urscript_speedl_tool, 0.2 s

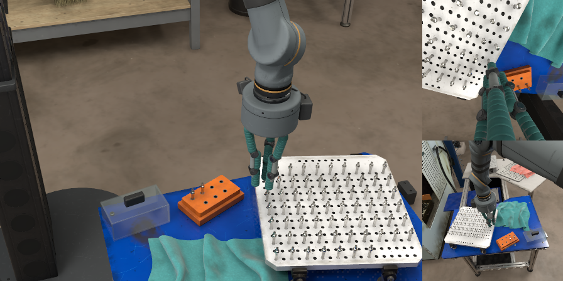R 106 790 878, -1 100 1, -34 0 -94, 15. Base. Camera 900, 0 62 78, 100 -1 0

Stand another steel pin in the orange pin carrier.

speedl(in_tool([0.033, 0.000, 0.000, 0.00, 0.00, 0.00]), a=5)
rq_move(225)
set_base([0.000, 0.000, 0.00])
